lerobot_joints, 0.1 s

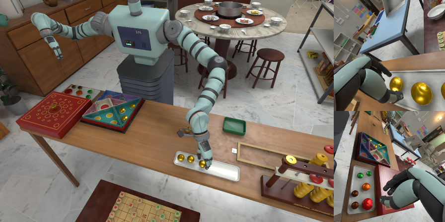R joints -13 62 52 127 -113 115 113, 299 -403 221, -1 0 -100, 63 77 -1, 12, tips 13 27 104, 18 52 105, 3 52 105. L joints 55 70 -57 71 65 -67 92, 601 513 26, 0 0 -100, -70 -71 0, 26, tips 13 -13 105, 13 -66 105, 6 -37 62. Torso joints 197. Base. Camera 1030 500 727, -68 -23 -70, -32 95 -1
{"right_j1.pos": -13.3, "right_j2.pos": 62.2, "right_j3.pos": 52.2, "right_j4.pos": 127.3, "right_j5.pos": -112.8, "right_j6.pos": 115.2, "right_j7.pos": 112.8, "right_grip.pos": 15, "right_thumb_x.pos": 12.6, "right_thumb_y.pos": 27.1, "right_thumb_z.pos": 104.2, "right_index_x.pos": 17.7, "right_index_y.pos": 51.6, "right_index_z.pos": 105.4, "right_middle_x.pos": 3.1, "right_middle_y.pos": 51.5, "right_middle_z.pos": 105.2, "left_j1.pos": 55.3, "left_j2.pos": 69.6, "left_j3.pos": -57.2, "left_j4.pos": 70.8, "left_j5.pos": 65.3, "left_j6.pos": -66.7, "left_j7.pos": 91.8, "left_grip.pos": 32, "left_thumb_x.pos": 12.7, "left_thumb_y.pos": -12.9, "left_thumb_z.pos": 104.8, "left_index_x.pos": 12.6, "left_index_y.pos": -65.9, "left_index_z.pos": 105.4, "left_middle_x.pos": 5.5, "left_middle_y.pos": -36.8, "left_middle_z.pos": 61.9, "t1.pos": 197.4, "forward.pos": 0.0, "left.pos": 0.0, "turn_left.pos": 0.0}

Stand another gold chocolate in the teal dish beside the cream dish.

{"right_j1.pos": -13.3, "right_j2.pos": 62.1, "right_j3.pos": 52.2, "right_j4.pos": 127.4, "right_j5.pos": -112.8, "right_j6.pos": 115.2, "right_j7.pos": 112.8, "right_grip.pos": 15, "right_thumb_x.pos": 12.6, "right_thumb_y.pos": 27.4, "right_thumb_z.pos": 104.3, "right_index_x.pos": 17.7, "right_index_y.pos": 51.4, "right_index_z.pos": 105.4, "right_middle_x.pos": 3.1, "right_middle_y.pos": 50.9, "right_middle_z.pos": 105.1, "left_j1.pos": 54.9, "left_j2.pos": 69.0, "left_j3.pos": -57.3, "left_j4.pos": 70.1, "left_j5.pos": 64.5, "left_j6.pos": -65.9, "left_j7.pos": 91.9, "left_grip.pos": 22, "left_thumb_x.pos": 12.7, "left_thumb_y.pos": -18.3, "left_thumb_z.pos": 104.7, "left_index_x.pos": 12.6, "left_index_y.pos": -61.4, "left_index_z.pos": 105.4, "left_middle_x.pos": 5.5, "left_middle_y.pos": -36.8, "left_middle_z.pos": 62.0, "t1.pos": 197.4, "forward.pos": 0.0, "left.pos": 0.0, "turn_left.pos": 0.0}
